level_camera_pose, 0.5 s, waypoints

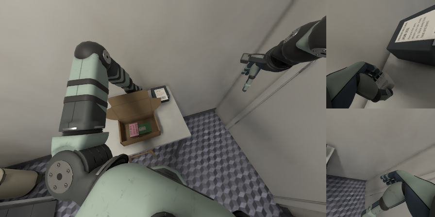R 308 280 317, 0 100 0, 39 0 92, 81, tips 13 -10 103, 18 89 104, 3 90 105, -11 90 102. L -171 627 538, -1 100 0, -5 0 -100, 33, tips 13 -15 105, 18 -60 106, 3 -61 105, -11 -61 102. Base. Head 23 56. Camera 686, 0 83 56, 100 0 0
R577570329500600500539500592081t500500500i500500500m500500500r500500500 L457657384499600500495500400033t500500500i500500500m500500500r500500500 B500500500 E500500

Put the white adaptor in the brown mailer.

L488630390499600500504500400018t500482496i500511498m500506499r500502499 E499500
